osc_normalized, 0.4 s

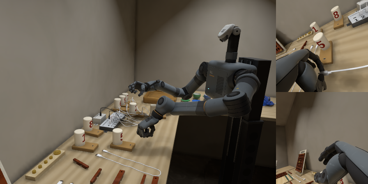R 609 -104 258, 33 87 -36, 82 -8 57, 34, tips 17 21 124, 26 72 125, 6 72 124, -13 40 67. L 595 147 68, -5 -3 -100, -100 -4 6, 0, tips 17 -36 107, 25 -54 109, 6 -45 63, -14 -43 57. Base. Camera 826 1158 607, -17 -95 -26, -98 17 3

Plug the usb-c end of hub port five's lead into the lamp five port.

[0.052, 0.141, -0.050, 0.000, 0.000, 0.000, 0.29, 0.000, 0.000, 0.000, 0.000, 0.000, 0.000, 0.000, 0.000, 0.000, 0.000, 0.000, 0.000, 0.169, -0.448, 0.365, -0.206, 0.481, -0.111, 0.99, 0.000, 0.000, 0.000, 0.000, 0.000, 0.000, 0.000, 0.000, 0.000, 0.000, 0.000, 0.000, 0.000, 0.000, 0.000]
